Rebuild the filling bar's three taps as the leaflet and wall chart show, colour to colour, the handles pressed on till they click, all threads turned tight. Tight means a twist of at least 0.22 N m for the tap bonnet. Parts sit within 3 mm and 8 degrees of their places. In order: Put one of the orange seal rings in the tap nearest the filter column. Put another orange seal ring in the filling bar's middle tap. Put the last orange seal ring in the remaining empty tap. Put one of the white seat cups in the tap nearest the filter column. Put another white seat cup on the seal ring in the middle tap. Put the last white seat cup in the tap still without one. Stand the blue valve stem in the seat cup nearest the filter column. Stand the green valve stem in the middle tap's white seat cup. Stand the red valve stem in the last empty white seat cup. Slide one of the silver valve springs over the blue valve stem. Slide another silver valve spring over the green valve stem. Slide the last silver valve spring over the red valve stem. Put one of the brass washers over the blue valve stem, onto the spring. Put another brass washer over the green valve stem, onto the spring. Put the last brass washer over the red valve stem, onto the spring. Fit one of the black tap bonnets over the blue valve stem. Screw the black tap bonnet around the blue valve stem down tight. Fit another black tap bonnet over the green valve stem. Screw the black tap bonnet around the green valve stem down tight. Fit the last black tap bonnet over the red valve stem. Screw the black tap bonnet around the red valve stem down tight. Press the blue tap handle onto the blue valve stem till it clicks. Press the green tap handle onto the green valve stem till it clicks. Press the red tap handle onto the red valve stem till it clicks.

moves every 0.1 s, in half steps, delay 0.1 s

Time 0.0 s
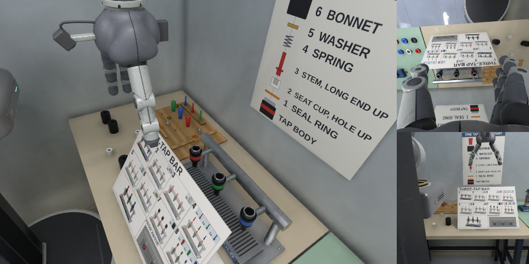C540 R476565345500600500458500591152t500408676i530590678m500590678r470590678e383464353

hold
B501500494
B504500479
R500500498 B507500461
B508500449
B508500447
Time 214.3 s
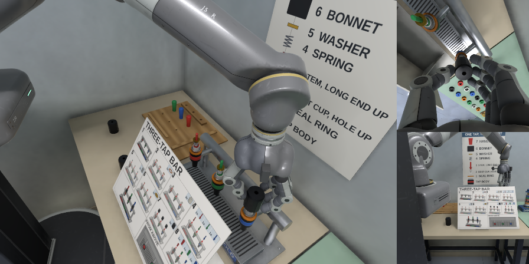C540 R541613330509600499598491482037t500470676i530523677m500531679r470523677e449506360

R500528498t500505498i500501500m500492498r500501500e505510490
R500522498t500505499e504508494
R500516500e502506496
Rm500491497e502502498
R498506500t500506498
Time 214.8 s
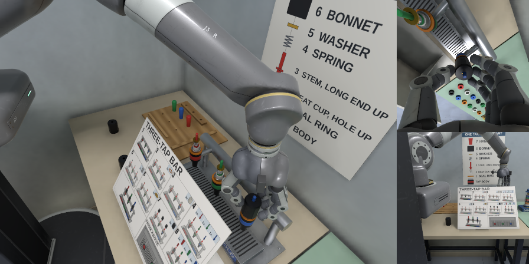C540 R541620330509600498598491482037t500470676i530524677m500531679r470524677e450509358

Ri500499500m500490497r500499500
Rm500490498
R500504500500504500500t500507498m500489498
R500504500500532500500t500508498i500499500r500499500
R500504502500564500500
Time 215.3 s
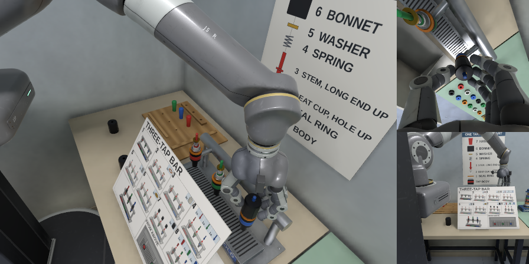C540 R541620330509600498598491481037t500471676i530523677m500531678r470523677e450509358

R500504502500584500500e514520555
R500504502500594500500e521536577
R502504502500594500500t500506499e523548577
R502504502500588500500e518544555
R502502502500586500500t500505499r500501500
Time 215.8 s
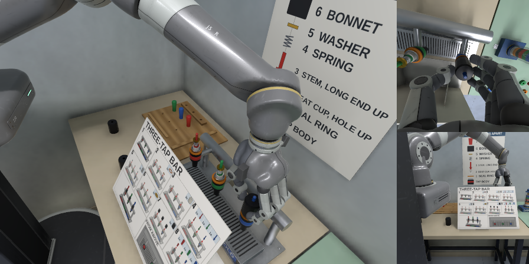C540 R541621330506600493557491418036t500472676i530523677m500531678r470523677e454515373

R502504500500588502500i500501500m500491498
R504504500500588502500
R504504500498586500500t500505499m500490498
R502504500498586500500
R502504500500588500500
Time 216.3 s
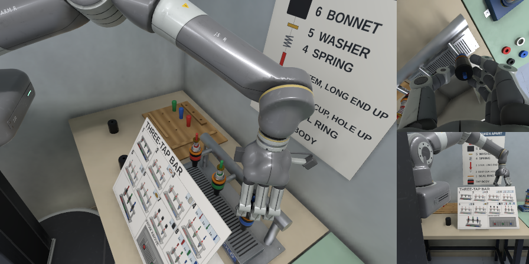C540 R542621330498600491478491403037t500471676i530523677m500531678r470524677e457524376

R504504498500588500500
R502504498500586500500
R502504498500588500500
R502504498502590500500
R502504498502592500500
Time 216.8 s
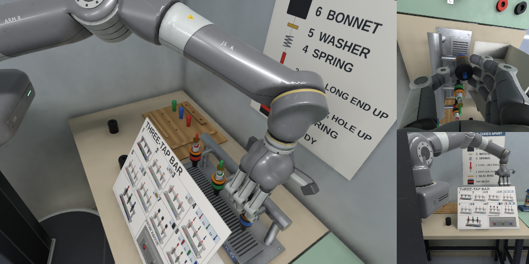C540 R543621330493600495413491451037t500471676i530523677m500531678r470524677e459530372

R502502496500592500500
R500502496500594502500
R500504496502600500500
R500504496502602500500
R498502496500604500500
